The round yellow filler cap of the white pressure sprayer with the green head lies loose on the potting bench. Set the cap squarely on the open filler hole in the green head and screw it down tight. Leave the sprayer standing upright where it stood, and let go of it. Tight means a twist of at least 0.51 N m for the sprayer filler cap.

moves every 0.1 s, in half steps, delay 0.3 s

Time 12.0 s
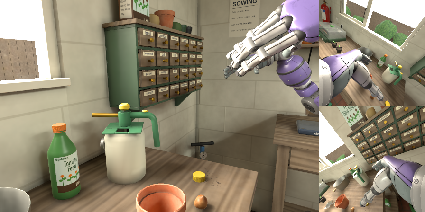C511 R579510458445545430421498561096t515488623i521606624m504606625r487607622e676546480 L543498339475560576593493536096t515512623i521394624m504394625r487393622e576516254

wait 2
Li501500500r500511501
Li502500500m501500500r500542494
Li502500500m502500500r502563467
Lr503551448
Lr503524456
Lr501504478
Lr500501493
Lr500499496
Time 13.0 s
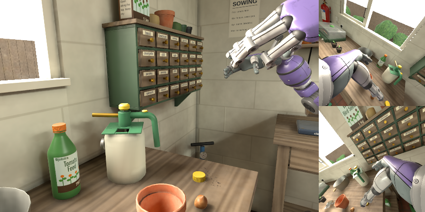C511 R579510458445545430421498561096t515488623i521606624m504606625r487607622e676546480 L543498339475560576593493536096t515512623i523394624m506394625r490460581e576516254

L498500501r500499497
L491504504499502498500
L477512508498504496500
L462522514499504494500
L447532525497506493500
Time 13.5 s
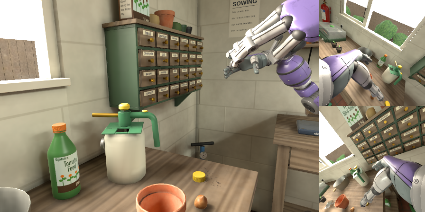C511 R579510458445545430421498561096t515488623i521606624m504606625r487607622e676546480 L543498339475560576593493536096t515512623i523394624m506394625r490460567e576516254

L437544536494510492500
L430558550492512491500e432540544
L428572566487514490500e417546561
L429588583483516490500e418550572
L436606599477520492500e420550587
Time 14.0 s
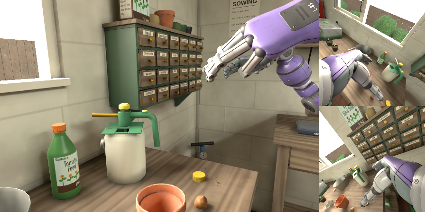C511 R580510458445545430421498561096t515488623i521606624m504606625r487607622e676546480 L529508347486564575595488528096t515512623i523394624m506394625r490460566e562524261

L452614612472522497500e425548595
L469622622468524501500e432546605
L488624625465526504500e441542612
L505622624464530507500e452538612
L521616620464532513500e463532612
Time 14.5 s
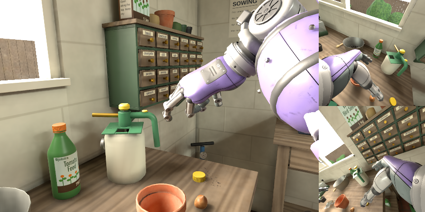C511 R579510458445546430421498561096t515488623i521606624m504606625r487607622e676546480 L516535372503579561598486514096t515512623i523394624m506394625r490460566e543536283

L532606610464532518500e473528609
L538592595467530519500e483524597
L540580583471528519500e490518589
L537566567477524518500e495512576
L531548548483520516500
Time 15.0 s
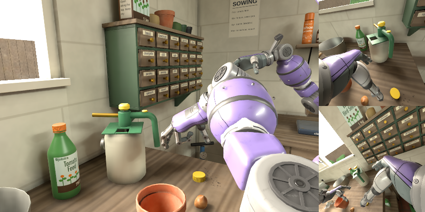C511 R579510458445546430421498561096t515488623i521606624m504606625r487607622e676546480 L521564399506595531599498489096t515512623i523394624m506394625r490460566e534544311

L525534533488514512500
L514518518492508508500
L506508508
hold
hold
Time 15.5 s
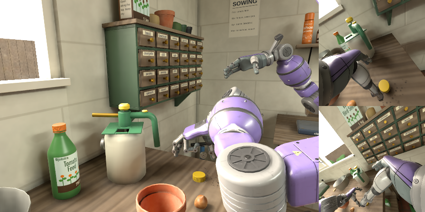C511 R580510458445545430421498561096t515488623i521606624m504606625r487607622e676546481 L528576410498599516596507474096t515512623i523394624m506394625r490460566e534547324

hold
L500514500t500495501i500509501m500506500
L502530499t500489501i500514501m500511500
L502546499t500489501i501514500m500512500
L502554499t500488500i501511500m500512500
L503560501t500488500i500505500m500512500
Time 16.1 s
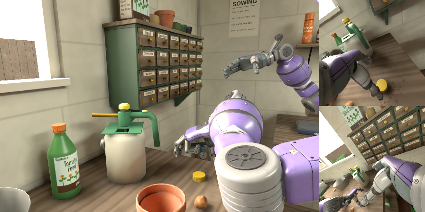C511 R580510458445545430421498561096t515488623i521606624m504606625r487607622e676546480 L528579411497599516596507473090t515507624i523403626m506400625r490460566e534548324

L503560501t500489500i500506500m500511500
L501548502t500494500i500505500m500505500
L501534502t500497500i500502500
L501520502t500487499i499507500m500506499r500500498
L502514499t500497500i500502500m500502500r500500499
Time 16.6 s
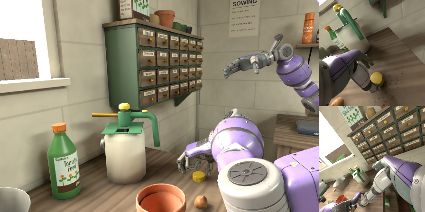C511 R579510458445545430421498561096t515488623i521606624m504606625r487607622e676546481 L528593411497599516596507473058t515490624i524417625m506417625r490460566e536554323

L499514498t501489499i500506499m500506499r500500498
L497514499500500500500t500502500i500497500m501498500r500500501
Li500497500
Lt500503501
Rt500502501i500498501m500497500r500497500 Lt500497501i500504500m500503501
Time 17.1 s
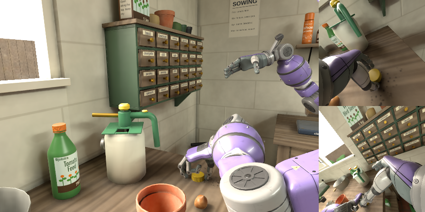C511 R580510458445545430421498561096t515488623i521606624m504606625r487607622e676546480 L529594411498599516596506473050t515487624i524421625m506421625r490460565e536555323

Rt500508501i500492501m500492500r500492500 L500506500t500495500
Rt500511501i500489501m500488500r500488500 L498502501t500495500i500505500m500505500
Rt500512500i500487500m500488500r500488500 L497500503t500495500i500505500m500505500
Rt500512500i500489500m500488500r500488500 Li500505500m500506500
Rt500512500i500489500m500488500r500489500 L500498500t500496500i500505500m500505500
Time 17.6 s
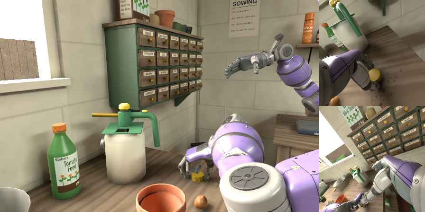C511 R580510458445545430421498561088t515495624i521597626m504599625r488599622e676546480 L529594411499599516596506473049t515486624i523423625m507422626r490460566e536555323

R497502499t500506500i500498500m500498500r500494500 L500494500t500496500i500504500m500505500
R480508493502502499500i500499500m500499500r500499500 L496478500t500496500i500504500m500505500
R460518487503502497500t500501500i500499500m500499500r500498500 L489458500t500501500i500499500m500505500
R438528481505504496500t500507500i500495500m500496500 L478434499500496500500t501495500i500502500m500502499
R423534478506506493500t500502500i500499500m500498500r500498500 L467420499501492502500t501489498i500504499m500503498r500500497
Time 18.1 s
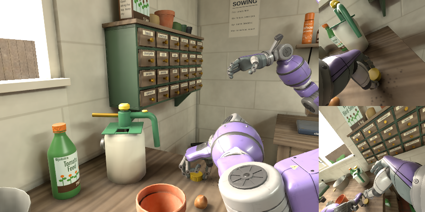C511 R578511458445546430421498561063t515509624i521586625m504587625r488585622e675546481 L528592411498599516596507473038t515482624i524428625m507429626r490460566e536554323

R411540475506506493500t500503500i500499500m500499500 L452414501501486502500t501485498i499506499m499504498
R403542472506508493500t500498500m500499500 L442412501503480501500t500490498i499504499r500500497
R400546471508508492500 L436410499503476501500t500489498i499506499m500506498r500500497
R400544471508508492500 L434412498503474503500e491436519
R400546471508508492500 L432412499503474503500r500500497e492432523
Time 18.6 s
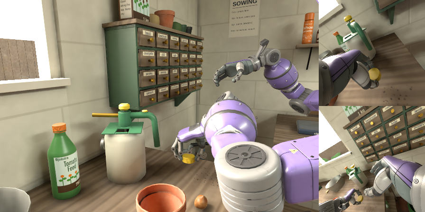C511 R556521451445553436424500565056t515512624i521583626m504584625r488583622e657547482 L517571411495598517598508485036t515481624i523429625m506430625r490460563e533544326

R400544471508508492500 L430414499503472503500t500488498r500500497e496428521
R400546471508508492500 L430416499503472503500i500506499e500430526
R400546469508508492500 L428412500503472503500r500499497
R402548470506508493500 L428420500502472504500t501487498i499507499
R402548470506508493500 L424424500503470503500t501486498m499507499
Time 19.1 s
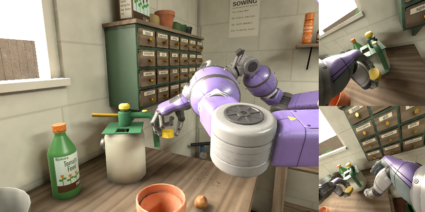C511 R533531445445560442428500569057t515511624i521583626m504583625r488583622e633550477 L501550411489598518599510507036t515481624i524429625m507430625r490460559e532527331

R404552469508508494500 L415434499503468503500t501485497i499508498m499508498r500499499
R409556465508508494500 L409440500504468505500r500498499
R426554464506508493500 L416456501504470505500
R443550468504506494500e453514455 L426468501504472505500m500507498
R460544473505506496500 L439480500502478504500
